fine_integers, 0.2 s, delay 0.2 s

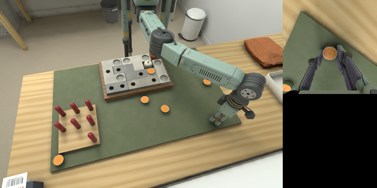R 798 350 40, 0 0 -100, 78 -62 0, 36. Base. Camera 1104 -6 701, -53 0 -85, -4 100 3
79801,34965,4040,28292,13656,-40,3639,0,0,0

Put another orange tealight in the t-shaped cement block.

79583,34727,5113,28351,13530,-40,3285,-4,0,0
